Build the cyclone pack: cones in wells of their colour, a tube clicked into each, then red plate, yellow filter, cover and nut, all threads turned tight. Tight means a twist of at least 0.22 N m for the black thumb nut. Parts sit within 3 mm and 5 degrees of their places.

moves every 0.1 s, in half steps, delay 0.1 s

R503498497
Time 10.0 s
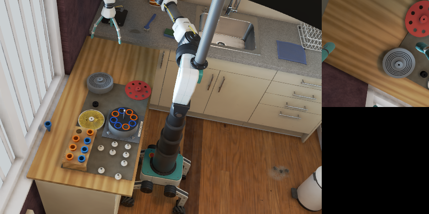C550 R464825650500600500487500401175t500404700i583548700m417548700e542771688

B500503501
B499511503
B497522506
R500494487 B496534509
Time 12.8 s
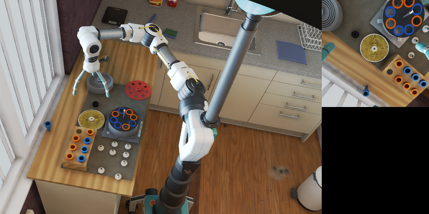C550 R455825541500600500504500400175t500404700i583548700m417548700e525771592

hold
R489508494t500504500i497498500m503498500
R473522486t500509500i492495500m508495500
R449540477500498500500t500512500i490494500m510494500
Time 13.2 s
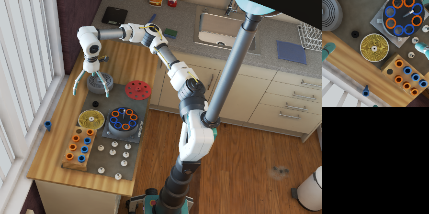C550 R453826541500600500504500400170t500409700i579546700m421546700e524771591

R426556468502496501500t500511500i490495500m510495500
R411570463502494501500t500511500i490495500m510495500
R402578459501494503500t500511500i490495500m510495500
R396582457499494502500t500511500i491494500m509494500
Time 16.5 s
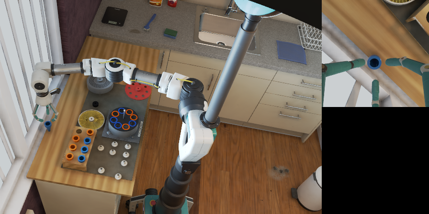C550 R397871519500600500515500401047t500470699i526515699m474515700e484790539

R498568495
R501558496
R504544500
R504526500
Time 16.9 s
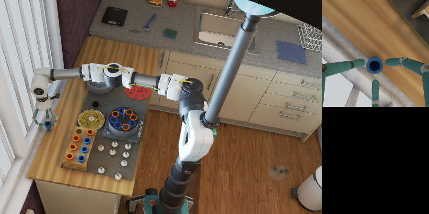C550 R396881519500600500515500401047t500470699i526515699m474515700e484796535

R505512498
hold
Rt500503500i498499500m503498500
Rt500505500i496498500m505497500
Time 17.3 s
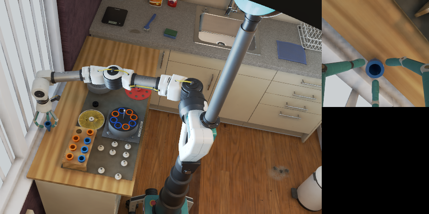C550 R396884519500600500515500401047t500470699i526515699m474515700e484797535

Rt500505500i496498500
Rt500504500i496498500m503498500
Rt500503499i496498499m504497499
Rt500510497i488493496m513492496
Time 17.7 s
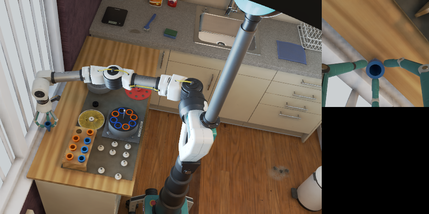C550 R396884519500600500515500401036t500476699i521512699m479512700e484797535

Rt500517495i479488493m522487492
Rt500519494i477486491m524486490
R505494498t500517495i478487492m523487491
R507478498t500515495i481488493m521488492
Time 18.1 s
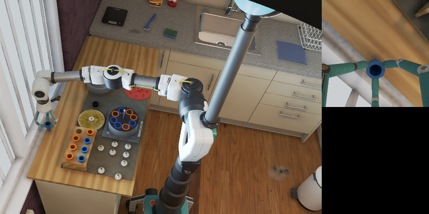C550 R397884519500600500515500401031t500478698i519511699m481511699e484797535

R511458500t500514496i482489494m520489493
R527432502t500513496m519489493
R549414506
R581408511t500513497
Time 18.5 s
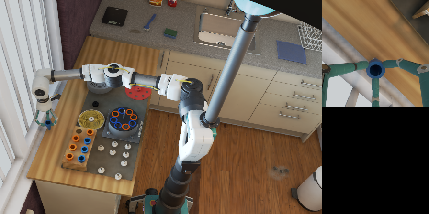C550 R398878519500600500515500401031t500478698i520511699m481511699e486792542

R608412515e557444634
R627424515
R639436518i483490494m518490493
R646448516t500512497i484491495m517490494
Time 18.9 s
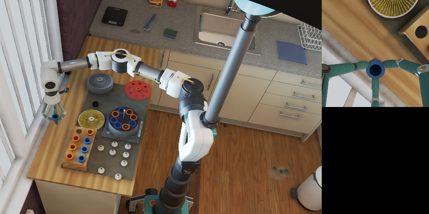C550 R412865521499600501515501401031t500478699i520511699m481511699e495784563

R648458517i485491495m516491495
R649464517t500511497m515491495
R649470517i485492495
R651474520
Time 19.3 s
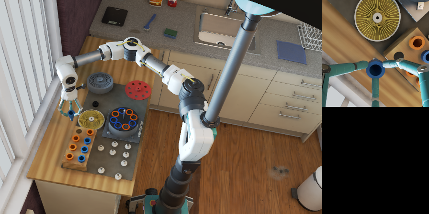C550 R434859524499600501515501401032t500478699i520511699m481511699e508781579

R651480518
R651484520t500510497i486492496
R649488517
R643492517m515492495e596502563
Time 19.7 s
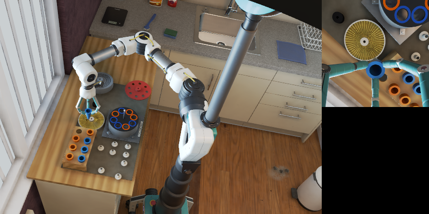C550 R456856527499600500515501401032t500478699i520512699m481511699e522781591

R635494516i486491495e594498556
R618496514
R600496512t500511497i484491495m516491494
R578498508
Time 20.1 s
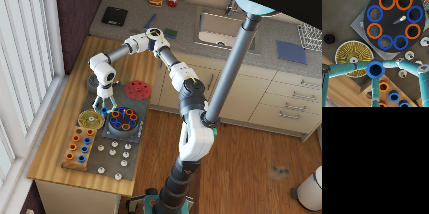C550 R476856530499600500515501401032t500478698i520511699m481511699e534781598

R556498504m516490494
R534498500
hold
hold
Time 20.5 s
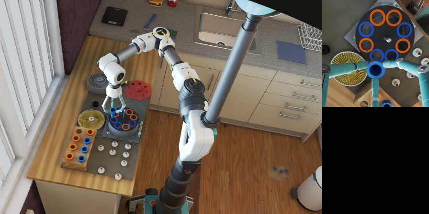C550 R484856531500600500515500401032t500478698i520511699m481511699e539782601

hold
R503498499
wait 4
R501498498
hold
hold
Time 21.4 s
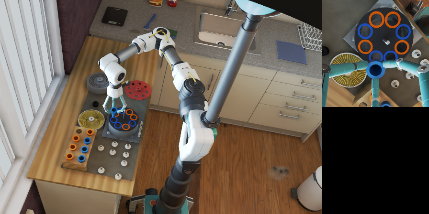C550 R485856531500600500515500401032t500478698i520511699m481511699e539782601

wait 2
R504520495
R504540495
R506564496
R503574497
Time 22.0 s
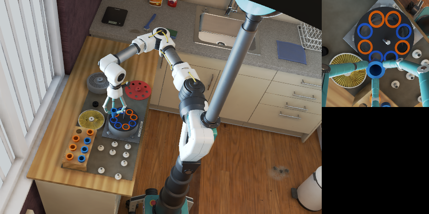C550 R485859531500600500515500401032t500478698i520511699m481511699e539783600

R505574498
R503566497
R503554497
R503542497t500508498i488493496m512493496
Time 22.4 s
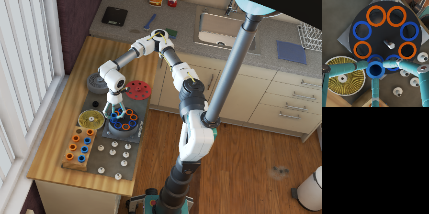C550 R485870531500600500515500401032t500478698i520511699m481511699e538786600

R503528499t500503499i496498499m504498499
R503516499t500499500i501500500m499500500
Rt500499500i501501500m499501500
Rt500498500i502501500m499501500
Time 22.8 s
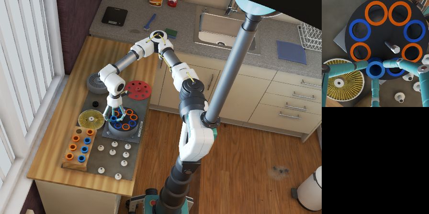C550 R485875531500600500515500401035t500476699i521512699m480512699e538787600

Rt500498500i502501500m498501500
Rt500496500i503502500m497502500
Rm496502500
Ri502501500
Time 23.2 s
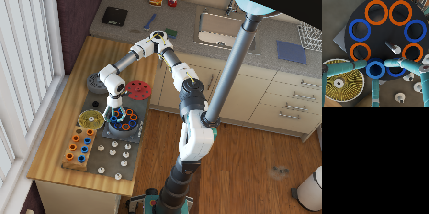C550 R485875531500600500515500401043t500472699i524514699m476514699e538787600

R501496496t500498501m498501500
R500480496
R496466492500496500500
R488462487500484500500m499500500
R480470480500470500500i501501500
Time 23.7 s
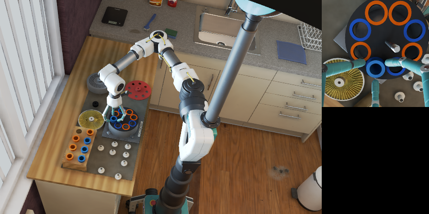C550 R485873531500600500516500401046t500470700i525514699m475515699e537786600

R473480475500458500500e473492488
R470488472500452500500e468494484
R471494470500448500500e466490483
R470496472499448502500e470498483
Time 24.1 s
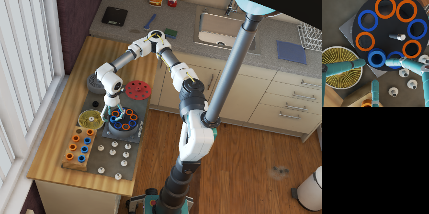C550 R480870528500600500535500406047t500470700i526515699m474515699e532785597

R470498472499448502500e470500483
R470500472500448500500e468500482
R470500472500448500500
R470500472500448500500
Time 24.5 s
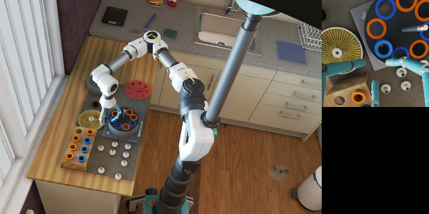C550 R476870524500600500559500419047t500470700i526515699m474515699e526785594

R470498472500448500500
R470498472500448500500
R470498472499450502500
R470498472499448502500
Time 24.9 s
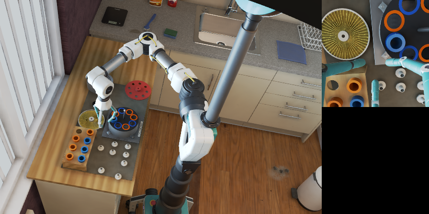C550 R471870520501600500579499438047t500470700i526515699m474515699e521785590

R470498472499450502500
R470498472500448500500
R470498472502448501500
R470498472502448501500
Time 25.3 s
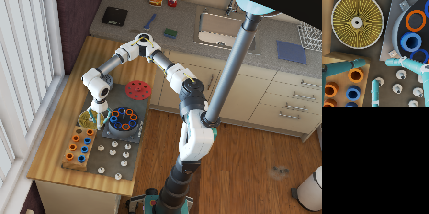C550 R466870516500600500592500461047t500470700i526515699m474515699e516785587

R470498472500448500500
R470498472500448500500e474498478
R470498472500450500500e473496475
R470498472499450502500
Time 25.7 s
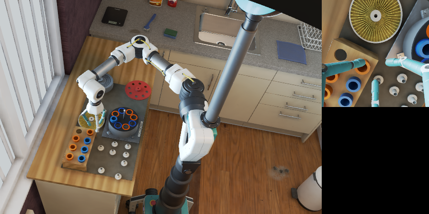C550 R461871512501600500599499488047t500470700i526515699m474515699e511785582

R472498472499460502500
R477498476499468502500
R485498484
hold
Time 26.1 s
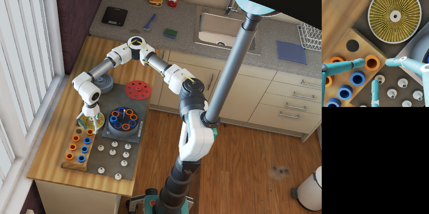C550 R456871508500600500600500509047t500470700i526515699m474515699e508785579

hold
hold
hold
R501512498
R500528500
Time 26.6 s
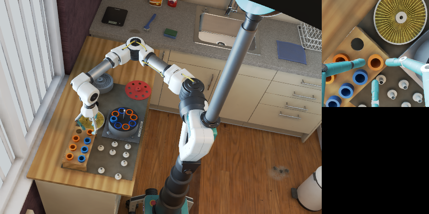C550 R456871508500600500599500512047t500470700i526515699m474515699e507785579

R499540502
R502540501
R502534501
R503526499
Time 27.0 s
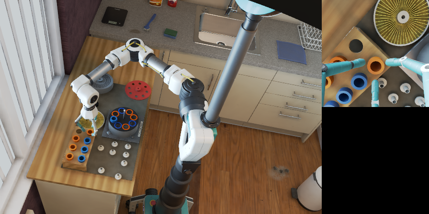C550 R455876508500600500599500511047t500470700i526515699m474515699e507788578

hold
hold
hold
R503500497t500503500i498499500m502499500
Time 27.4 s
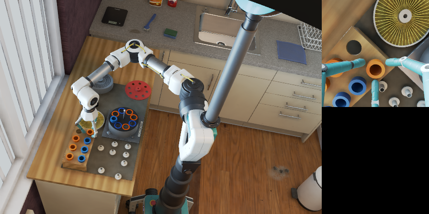C550 R455879508500600500599500511047t500470700i526515699m474515699e507789578

Rt500505500i496498500m504498500
Rt500505500m504498500
Rt500504500i497498500m504498500
hold
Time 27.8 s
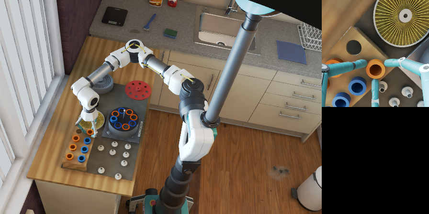C550 R455879508500600500599500511038t500475700i522513699m478513699e507789578

Rt500509497i490494497m510494497
Rt500502500i499499500m502499500
Rt500508498i490494497m510494497
Rt500514496i482489494m518489494
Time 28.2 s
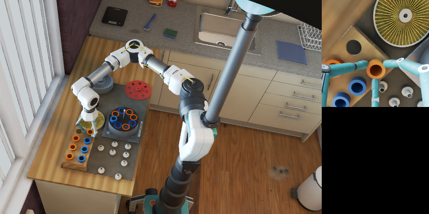C550 R455879508500600500599500511033t500478699i521512699m480512699e507789578

Rt500515495i481489493m519489493
R503494499t500512497i485491496m515491495
R503480499t500509498i488493497m512493496
R503458499t500507498i490493497m511494496
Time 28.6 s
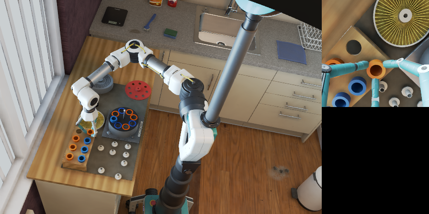C550 R455879508500600500599500511032t500479699i520512699m481511699e507789578

R504430500t500506498i491494497m509495497
R511408506t500505499i493495498m507496498
R532404529i493496498
R554414554t500507498i491495497m509495497
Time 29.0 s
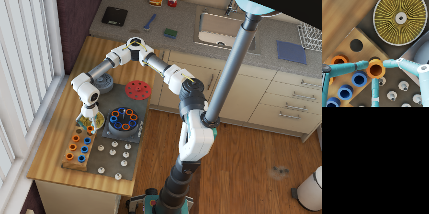C550 R456868509500600500599500511032t500478699i521512699m481511699e509784580

R578434578e588474573
R590452591t500506498i492496497m508495497
R596468598i491495497
R598478598t500508498i489494497m511493497
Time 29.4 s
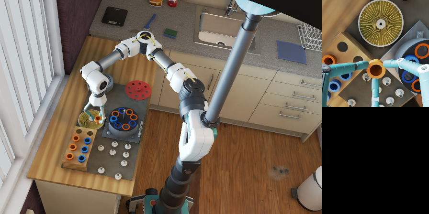C550 R468859522499600500599501511032t500478699i520512699m480511699e523781592

R595486595t500511497i485491495m515491495
R589494589t500513496i483490494m517490494
R575504575
R561514559t500512497i484491495m516491495
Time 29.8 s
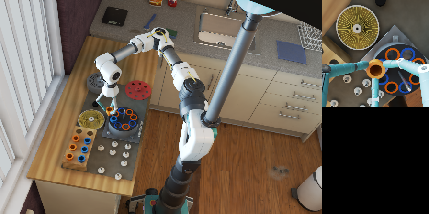C550 R481858536499600499599501511031t500479698i520512699m481511699e542782602

R543520539
R528522523
R515516512
R507510503t500511497i485491495m515492495
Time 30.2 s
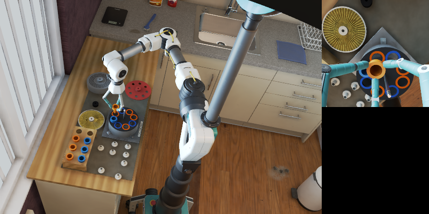C550 R487861542500600500599500511031t500479699i520512699m481511699e549784604

Rt500510497i486491495
R503500497t500510498i487492496m514492496
hold
Ri486492495m515492495
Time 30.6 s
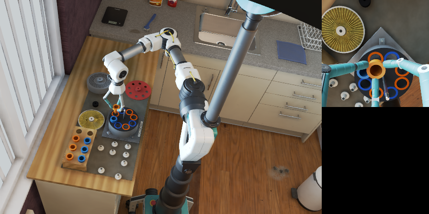C550 R487862542500600500599500511032t500479699i520512699m481511699e549784604

R503500499t500509498i488493496m513493496
R501518498t500507498i490494497m511494497
R498538499t500506498i491495497m509495497
R498554499t500505499i492495498m508495498
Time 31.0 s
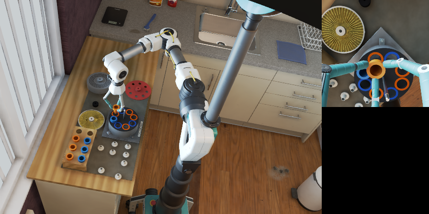C550 R487864542500600500599500511032t500478699i520512699m481511699e549784604

R498558499i493496498m508496498
R501554498t500507498i491494497m510495497
R503542499t500505499i493496498m507496498
R503528499t500502499i498499499m502499499
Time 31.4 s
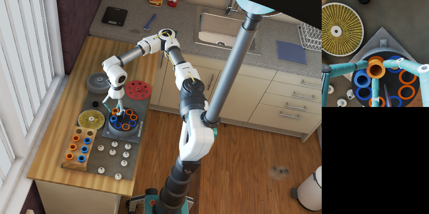C550 R486873542500600500599500511032t500478699i520512699m481511699e548786604

R503516499t500499500i501500500m499500500
R503508497t500498500i501501500
Rt500498500i501501500m498501500
Rt500497500i502501500m498501500
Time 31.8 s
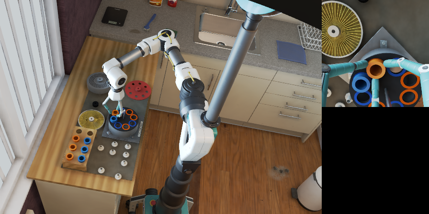C550 R486875542500600500599500511036t500476699i522513699m479512699e548786604

Rt500495500i504502500m496503500
Rt500495500m496502500
hold
R501494496
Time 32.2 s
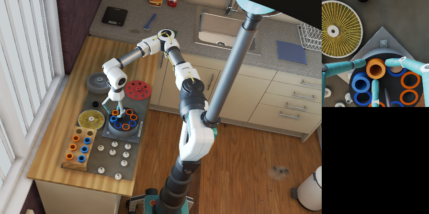C550 R486875542500600500599500511046t500470699i526515699m474515699e548786604

R500480496
R496466488
R481458465500496500500
R462460437500490500500e432486477
R444470411500486500500
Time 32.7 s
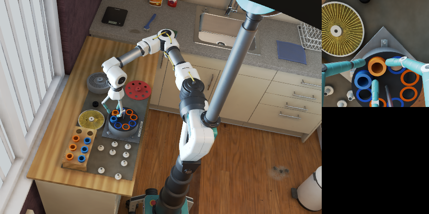C550 R485871540500600500599500512046t500470699i526515699m474515699e544786603

R431480393502484501500
R426488385500484500500
R425496380500482500500
R423500380500482500500
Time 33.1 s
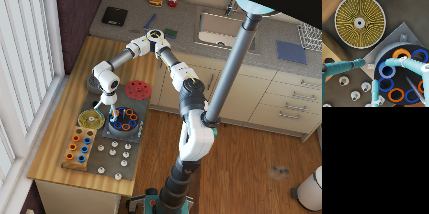C550 R475868525500600500598500520046t500470699i526515699m474515699e525784593

R423504380500482500500e387498413
R427504385499484502500
R433504394499484502500
R442504408499486502500
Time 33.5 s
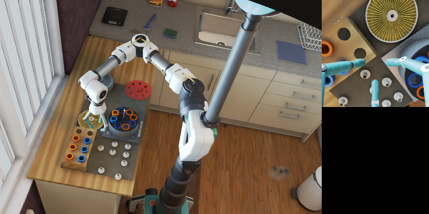C550 R463869507501600500596499529046t500470699i526515699m474515699e508784579

R454506423499488502500
R465504440
R476502457
R486500474
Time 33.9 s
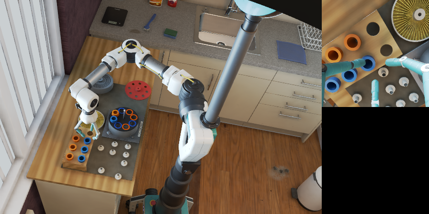C550 R455870496500600500594500535046t500470699i526515699m474515699e500785570

hold
hold
hold
hold
R501512498
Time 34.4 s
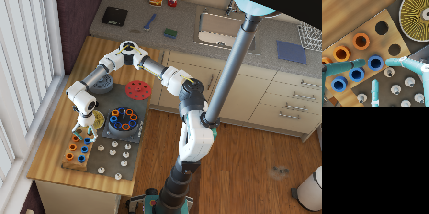C550 R454871494500600500594500535046t500470699i526515699m474515699e499785569

R500528500
R500540500
R502542501
R503536499
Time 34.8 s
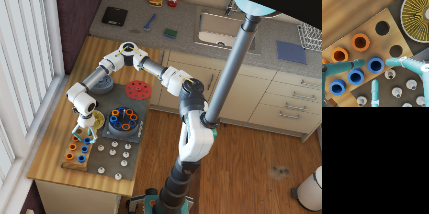C550 R453875494500600500594500535046t500470699i526515699m474515699e499787569

R503526499
R503516497
hold
hold
